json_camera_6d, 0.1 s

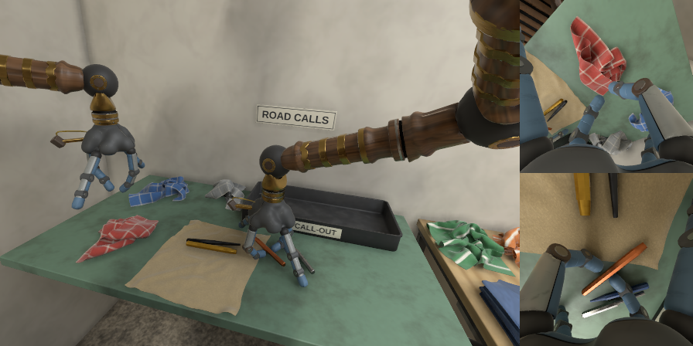R 23 233 744, -6 93 37, 82 -17 55, 22, tips 0 -21 162, 146 0 158, 0 21 162, -142 0 161. L -411 37 740, -5 93 36, -100 -8 6, 18, tips 0 19 179, 146 0 158, 0 -19 179, -143 0 160. Base. Camera 485, 6 -93 -36
{"right": {"position": [0.023, 0.233, 0.744], "rotation": [-0.575, -0.331, 0.749, 0.816, -0.168, 0.553], "gripper": 0.022, "thumb": [0.000, -0.021, 0.162], "index": [0.146, 0.000, 0.158], "middle": [0.000, 0.021, 0.162], "ring": [-0.142, 0.000, 0.161]}, "left": {"position": [-0.411, 0.037, 0.740], "rotation": [-0.084, 0.354, -0.931, -0.995, -0.080, 0.059], "gripper": 0.018, "thumb": [0.000, 0.019, 0.179], "index": [0.146, 0.000, 0.158], "middle": [0.000, -0.019, 0.179], "ring": [-0.143, 0.000, 0.160]}, "base": [0.000, 0.000, 0.000]}

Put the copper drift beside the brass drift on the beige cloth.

{"right": {"position": [0.023, 0.236, 0.745], "rotation": [-0.575, -0.330, 0.749, 0.816, -0.168, 0.553], "gripper": 0.015, "thumb": [0.000, -0.017, 0.163], "index": [0.146, 0.000, 0.158], "middle": [0.000, 0.017, 0.163], "ring": [-0.146, 0.000, 0.157]}, "left": {"position": [-0.411, 0.037, 0.740], "rotation": [-0.084, 0.354, -0.931, -0.995, -0.081, 0.059], "gripper": 0.018, "thumb": [0.000, 0.018, 0.178], "index": [0.145, 0.000, 0.158], "middle": [0.000, -0.019, 0.179], "ring": [-0.146, 0.000, 0.157]}, "base": [0.000, 0.000, 0.000]}
